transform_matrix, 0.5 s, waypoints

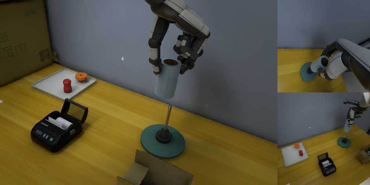R 691 24 1023, -1 2 -100, 95 -31 -1, 49, tips 22 32 176, 33 103 177, 9 103 177, -14 60 80, -31 59 72. Camera 260 -281 1262, 61 58 -54, 73 -68 10
matrix: 0.315 0.949 -0.006 0.691 0.949 -0.315 0.015 0.024 0.013 -0.010 -1.000 1.023; gripper: 0.049; thumb: 0.022 0.032 0.176; index: 0.033 0.103 0.177; middle: 0.009 0.103 0.177; ring: -0.014 0.060 0.080; little: -0.031 0.059 0.072

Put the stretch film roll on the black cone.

matrix: 0.345 0.938 0.001 0.698 0.938 -0.345 0.005 -0.002 0.005 0.000 -1.000 1.013; gripper: 0.035; thumb: 0.024 0.060 0.169; index: 0.032 0.088 0.174; middle: 0.008 0.089 0.173; ring: -0.014 0.060 0.079; little: -0.030 0.059 0.072
